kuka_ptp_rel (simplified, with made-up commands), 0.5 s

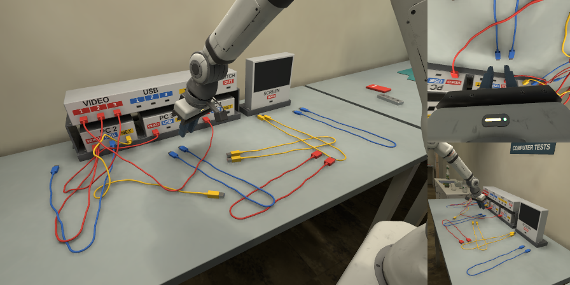R joints -4 24 109 4 20 -6, 654 49 82, 46 6 -89, -12 99 0, 24. Torso joints 404. Camera 141 381 412, 65 -55 -53, -67 -74 -5

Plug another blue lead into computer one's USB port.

PTP_REL {A1 0.25, A2 0.76, A3 0.51, A4 1.05, A5 -1.23, A6 -1.47}
